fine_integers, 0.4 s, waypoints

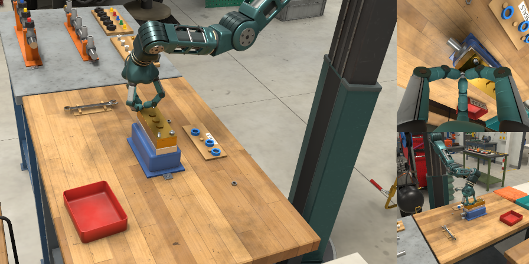R 562 179 120, -5 3 -100, -50 86 6, 10, tips 0 -14 137, 12 7 136, -10 6 136. Base. Camera 582 1321 807, -14 -82 -55, -99 10 9
56229,17941,11967,8074,-29923,-722,959,0,-1404,13656,1164,672,13649,-1023,591,13611,0,0,0

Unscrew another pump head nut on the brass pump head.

56190,17888,11761,20984,-22717,-256,0,0,-783,13354,471,276,13146,-535,297,13201,-11,0,2
